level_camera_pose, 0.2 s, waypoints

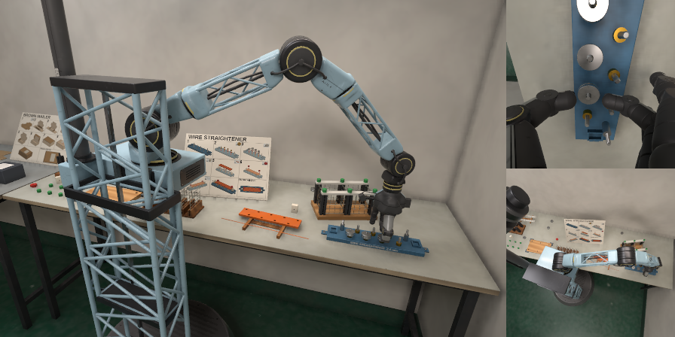R 477 606 937, 1 100 0, 29 0 96, 35, tips 0 -32 158, 30 95 176, 0 26 160, -30 95 176. Base. Camera 653, 1 36 93, 100 -2 0
R619651484501600500529500596035t500500500i500500500m500500500r500500500 B500500500

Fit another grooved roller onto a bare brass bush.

R619640485501600500529499596049t500494501i500521488m500508500r500519490
